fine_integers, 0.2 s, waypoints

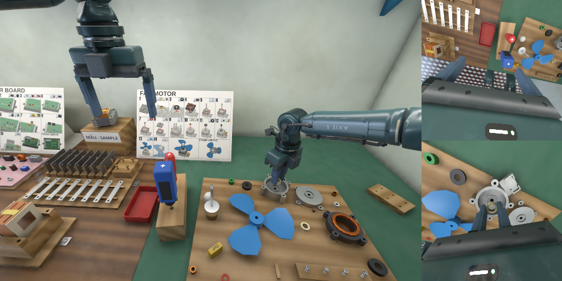R 552 -195 76, 0 -1 -100, 58 -82 1, 22. L 459 205 346, 0 0 -100, 0 -100 0, 110. Base. Camera 119 4 496, 84 4 -54, 5 -100 0
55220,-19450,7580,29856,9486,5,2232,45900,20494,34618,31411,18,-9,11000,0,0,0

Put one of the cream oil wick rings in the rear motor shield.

55179,-19455,7289,29855,9474,8,1247,45885,20486,34626,31412,16,-8,11000,1,-1,0
